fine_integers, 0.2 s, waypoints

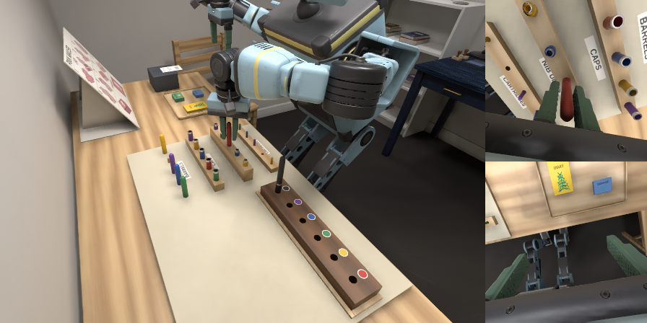R 340 -207 245, 0 0 -100, 0 -100 0, 110. L 472 136 91, 0 0 -100, 80 -60 0, 21. Base. Camera 759 741 534, -38 -68 -63, -88 47 2
33981,-20735,24490,31414,-10,3,11000,47220,13585,9135,28091,13978,-44,2053,0,0,0

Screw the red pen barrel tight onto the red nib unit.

33974,-20741,24488,31415,-8,4,11000,47217,13584,9135,23512,20768,-26,2052,-6,8,1
